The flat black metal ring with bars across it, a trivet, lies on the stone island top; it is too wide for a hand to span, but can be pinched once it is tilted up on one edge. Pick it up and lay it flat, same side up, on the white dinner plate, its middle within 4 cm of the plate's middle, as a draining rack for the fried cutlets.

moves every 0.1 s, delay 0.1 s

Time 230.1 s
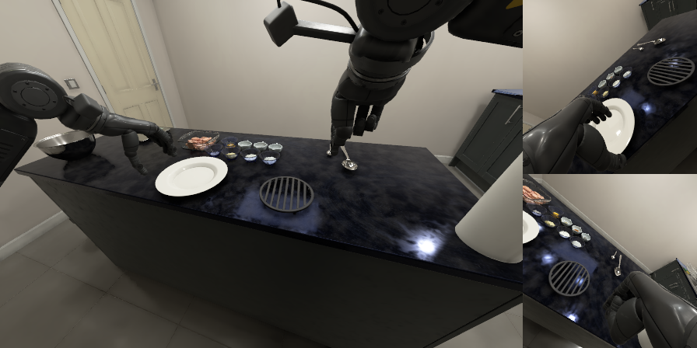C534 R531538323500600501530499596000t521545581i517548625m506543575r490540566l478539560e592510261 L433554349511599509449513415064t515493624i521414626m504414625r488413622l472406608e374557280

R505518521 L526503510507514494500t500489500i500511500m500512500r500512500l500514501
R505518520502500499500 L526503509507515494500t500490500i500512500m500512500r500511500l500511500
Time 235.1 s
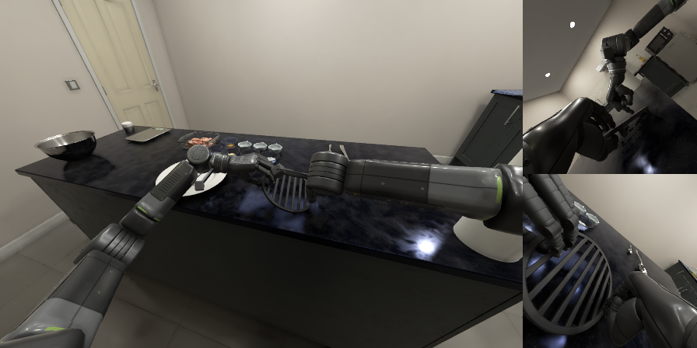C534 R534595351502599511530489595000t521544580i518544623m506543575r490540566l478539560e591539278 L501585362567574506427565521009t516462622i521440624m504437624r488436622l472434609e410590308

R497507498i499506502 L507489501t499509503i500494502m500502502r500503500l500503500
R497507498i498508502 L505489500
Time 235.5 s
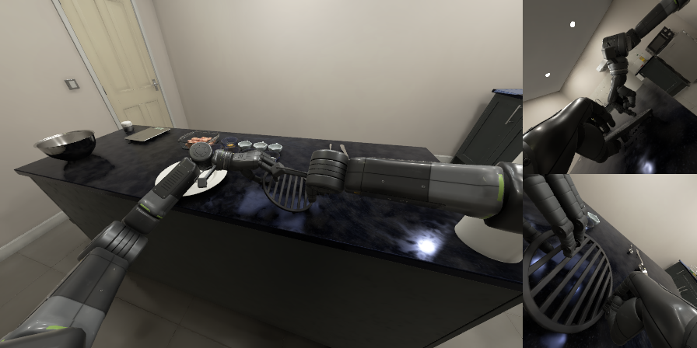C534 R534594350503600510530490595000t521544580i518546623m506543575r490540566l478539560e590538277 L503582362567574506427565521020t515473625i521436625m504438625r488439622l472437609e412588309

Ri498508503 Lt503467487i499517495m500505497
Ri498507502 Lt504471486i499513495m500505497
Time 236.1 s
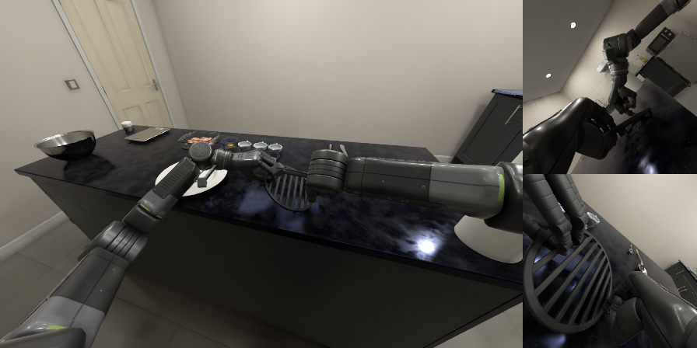C534 R534594350503599510530490595000t521544580i517546624m506543575r490540566l478539560e590538277 L503582362568573506427566521004t516460622i523443624m505441623r488441622l472440609e412588309

Li497518492r500506498
R498505498i499507502 L501500499499500501500
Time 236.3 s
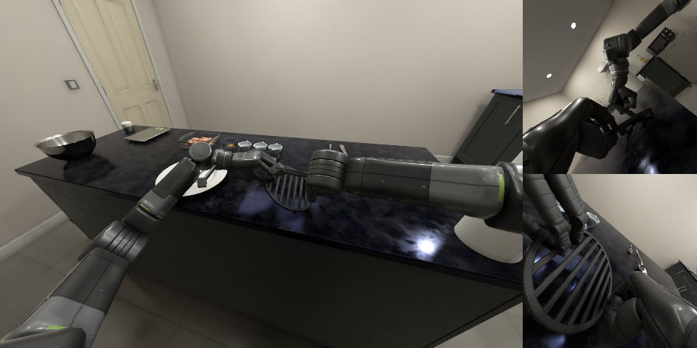C534 R534594350503599510530490595000t521544580i517546624m506543575r490540566l478539560e590538277 L503582362568573507428566521004t517461622i524443624m505441623r488442622l472441609e412588309

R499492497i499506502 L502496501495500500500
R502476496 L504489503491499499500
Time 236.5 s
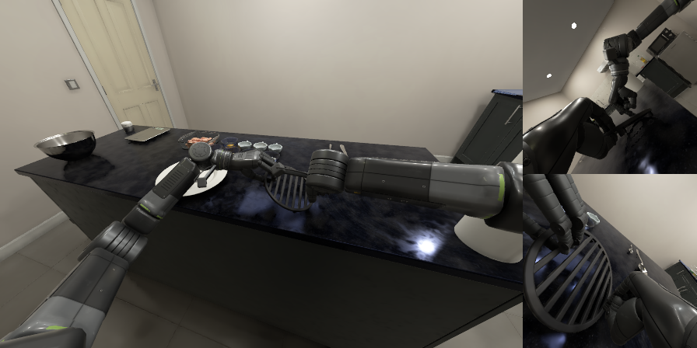C534 R534594350503600509530491595000t521544580i517548624m506543575r490540566l478539560e590538277 L503582362568573505428566520004t515461622i519443624m505441624r487442622l472441609e412589309

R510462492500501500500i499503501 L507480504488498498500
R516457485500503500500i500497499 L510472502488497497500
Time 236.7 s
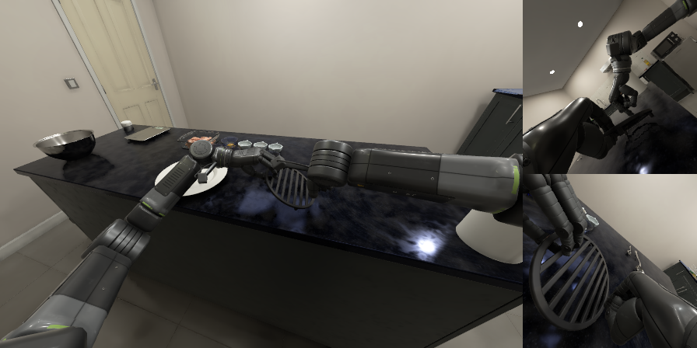C534 R535585348503600509530491595000t521544580i516553626m506543575r490540566l478539560e592534273 L505578362570571498429570512002t515460622i518443623m505443623r487443621l472441609e414587309

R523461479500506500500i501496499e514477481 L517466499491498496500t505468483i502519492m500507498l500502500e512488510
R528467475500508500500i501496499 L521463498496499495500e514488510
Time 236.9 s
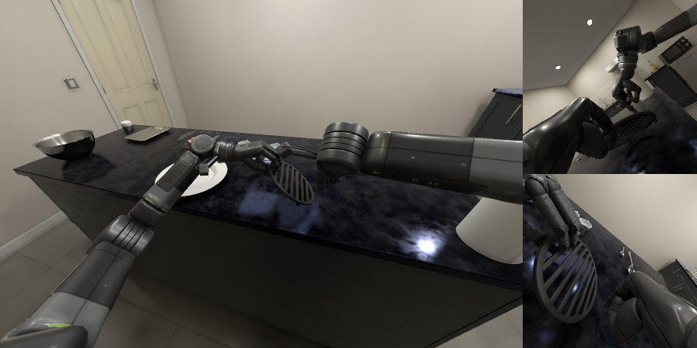C534 R540577344503600509534491593000t521544580i517550625m506543575r490540566l478539560e595528270 L508571362572569494432573506001t516459622i518443624m505443623r487444621l472442609e417585311

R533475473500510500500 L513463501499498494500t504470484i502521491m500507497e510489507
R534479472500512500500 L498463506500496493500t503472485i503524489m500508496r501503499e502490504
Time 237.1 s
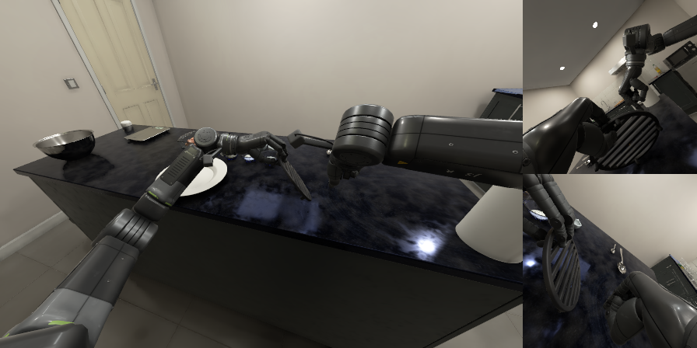C534 R547571339503600509541491591000t521544580i517549625m506543575r490540566l478539560e599525264 L511563363575566494434575504000t517456621i518440625m504442624r487445621l472443609e419582313

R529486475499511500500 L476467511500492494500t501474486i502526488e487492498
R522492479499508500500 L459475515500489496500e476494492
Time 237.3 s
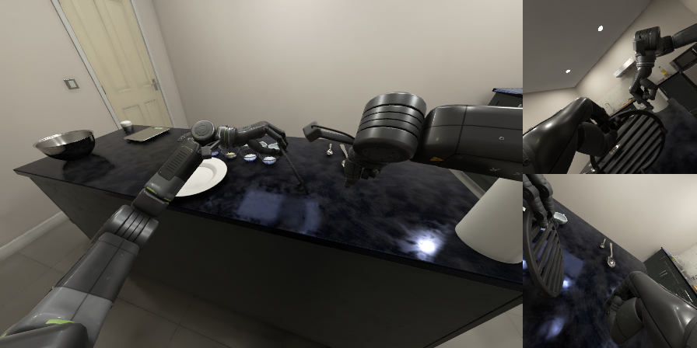C534 R553568333504600508549491587000t521544580i517548625m506543575r490540566l478539560e603523260 L507556365578563498437578501000t518456621i519441625m504443624r488445621l472443609e416580313

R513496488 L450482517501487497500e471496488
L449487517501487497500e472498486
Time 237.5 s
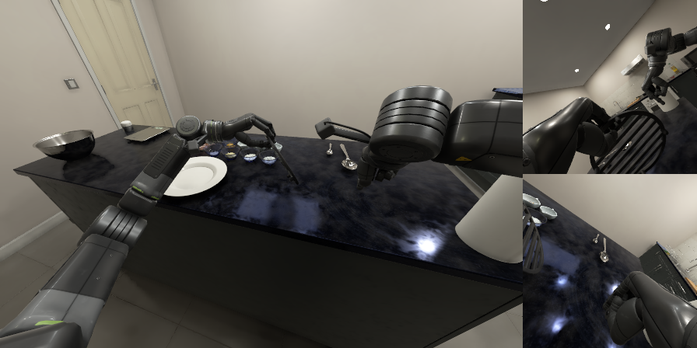C534 R556567330504600508551491585000t521544580i517548625m506543575r490540566l478539560e606523257 L497552370579561506439579495000t518457621i520441625m504443624r488445621l472443609e410579311

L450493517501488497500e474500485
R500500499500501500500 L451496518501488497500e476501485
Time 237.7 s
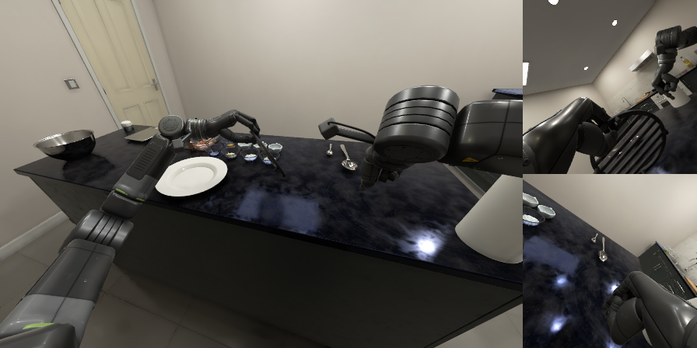C534 R557567331504600508551491585000t521544580i517548625m506543575r490540566l478539560e606523257 L486551374579560514441580490000t518457621i520441625m504443624r488445621l472443609e404579307

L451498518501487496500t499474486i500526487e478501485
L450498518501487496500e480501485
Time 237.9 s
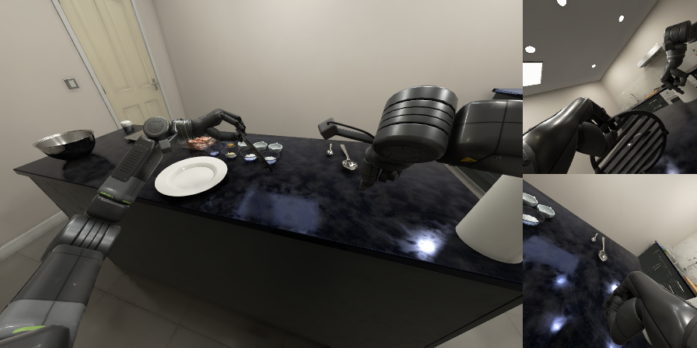C534 R557567330504600508552491585000t521544580i517548625m506543575r490540566l478539560e606523257 L475551379579558522444582485000t518457621i520441625m504443624r488445621l472443609e399579304

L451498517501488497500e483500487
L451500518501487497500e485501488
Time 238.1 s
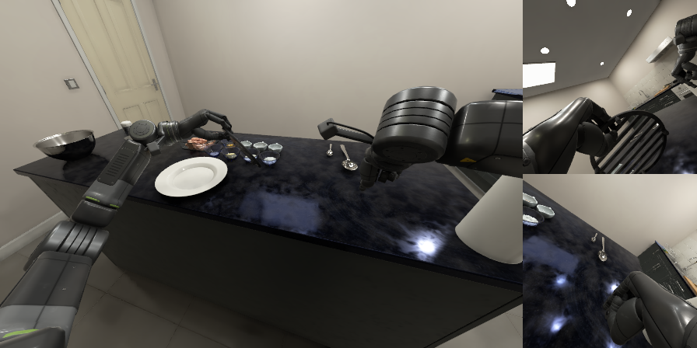C534 R557567330504600508552491585000t521544580i517548625m506543575r490540566l478539560e606523258 L464551383578556529448583481000t518457622i520441625m504443624r488445621l472443609e395579301

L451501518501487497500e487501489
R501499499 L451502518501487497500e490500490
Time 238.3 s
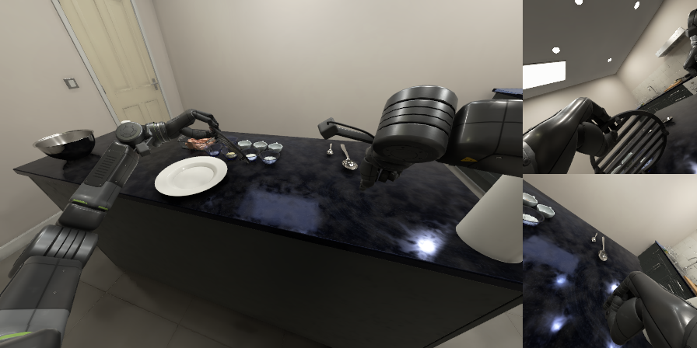C534 R557567330504600508552491585000t521544580i517548625m506543575r490540566l478539560e606523257 L454551387576554537451584476000t518457622i520441625m504443624r488445621l472443609e392579298

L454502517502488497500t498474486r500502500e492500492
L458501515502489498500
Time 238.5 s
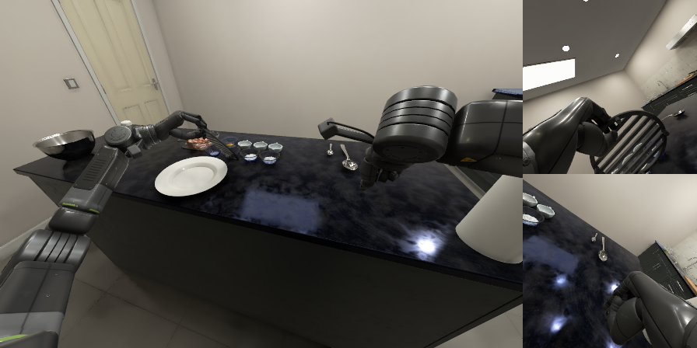C534 R557567331504600508552491585000t521544580i517548625m506543575r490540566l478539560e606523258 L443553392573552544456585473000t518457622i520441625m504443624r488444621l472443609e390579296

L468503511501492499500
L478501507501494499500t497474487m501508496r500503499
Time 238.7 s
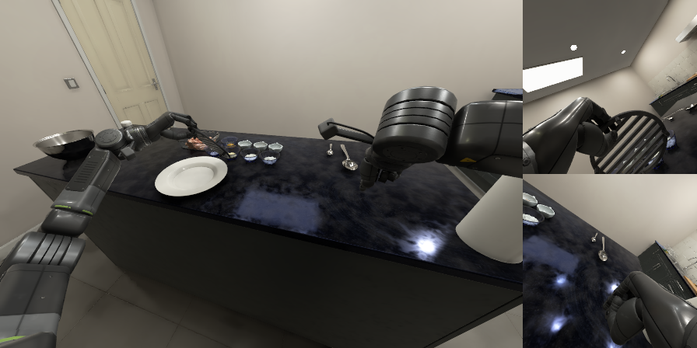C534 R557567330504600508552491585000t521544580i517548625m506543575r490540566l478539560e606523257 L435554395570552549458586470000t517457622i520441625m504443624r488444622l472443609e389579295

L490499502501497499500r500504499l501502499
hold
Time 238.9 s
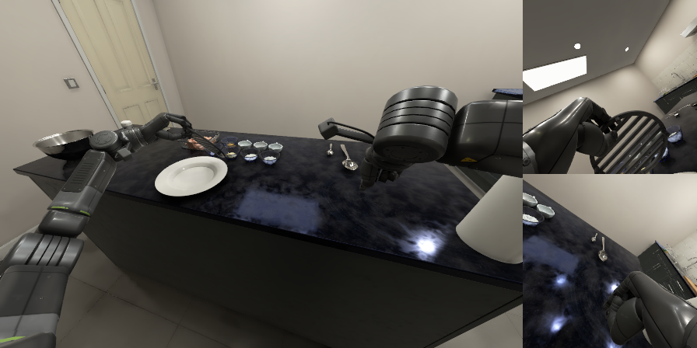C534 R557567330504600508552491585000t521544580i517548625m506543575r490540566l478539560e606523257 L433554396569551551459586470000t517457622i520441625m504443624r487444622l472443609e389579295

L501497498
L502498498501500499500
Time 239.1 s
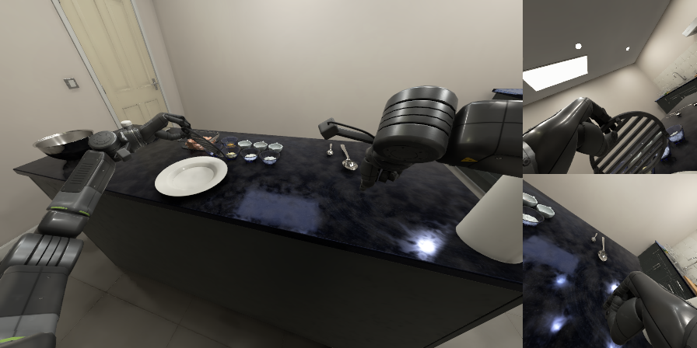C534 R557567330504600508552491585000t521544580i517548625m506543575r490540566l478539560e606523257 L432554396569551551459586470001t517458622i520442625m505443624r487445622l472444609e389579295

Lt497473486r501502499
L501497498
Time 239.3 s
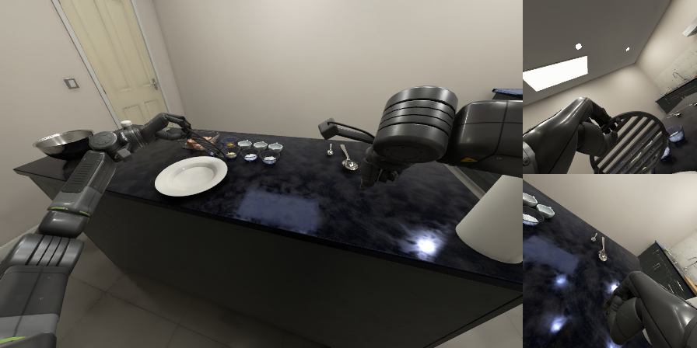C534 R557567330504600508552491585000t521544580i517548625m506543575r490540566l478539560e606523257 L433554396569551552459586470001t517458622i520442625m505443624r487445622l472444609e389579295

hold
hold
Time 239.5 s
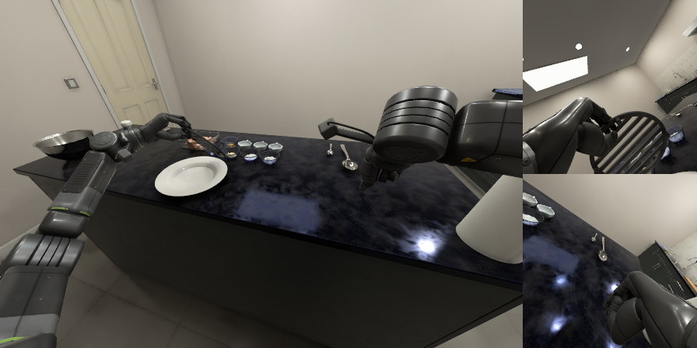C534 R557567330504600508552491585000t521544580i517548625m506543575r490540566l478539560e606523257 L433554396569551552459586470001t517458622i520442625m505443624r488445622l472444609e389579295

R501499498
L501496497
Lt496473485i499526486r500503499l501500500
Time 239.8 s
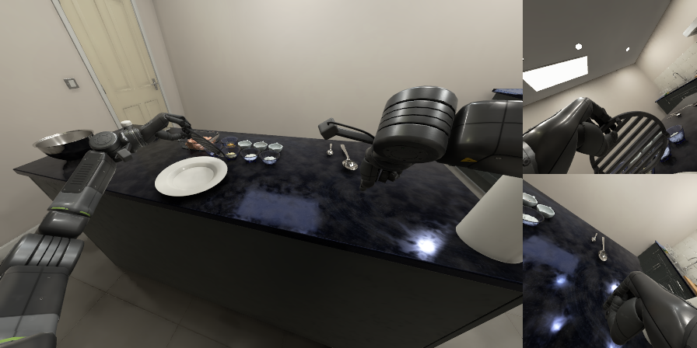C534 R557567330504600508552491585000t521544580i517548625m506543575r490540566l478539560e606523257 L433554396569551552459586470001t517458622i520442625m505443624r488445622l472444609e389579295

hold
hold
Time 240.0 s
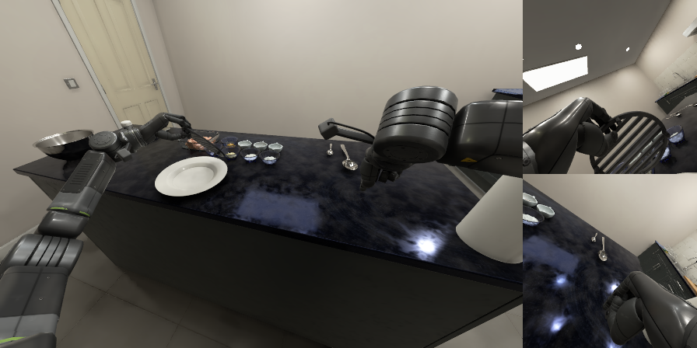C534 R557567330504600508552491585000t521544580i517548625m506543575r490540566l478539560e606523257 L433554396569551552459586470001t517458622i521442625m505443624r488445622l472443609e389579295

L500505498501500499500
L498514497
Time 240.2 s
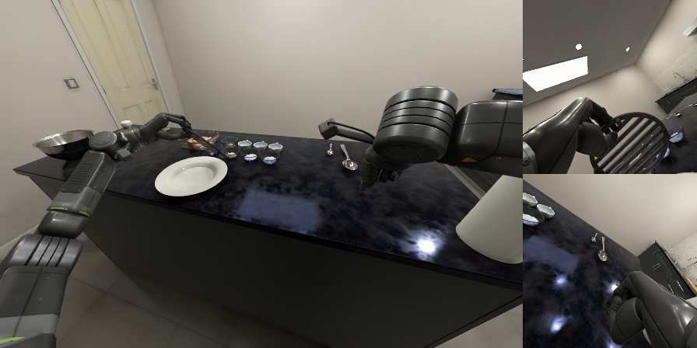C534 R557567330504600508552491585000t521544580i517548625m506543575r490540566l478539560e606523257 L433555396569550552460586470001t517458622i521442625m505443624r487445622l472443609e389580295

L495518495
R500499498 L492517493500500500500
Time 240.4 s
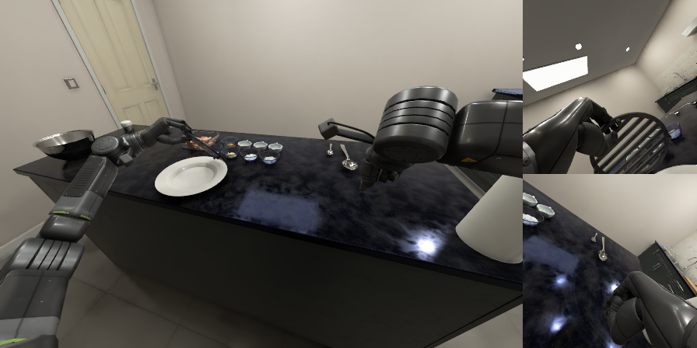C534 R557567330504600508552491585000t521544580i517548625m506543575r490540566l478539560e606523257 L432560395569550552460587470001t517459622i522442625m505443624r487445622l472443609e388582293

L487514489499500502500
L484513486497500505500t496473486e486494486
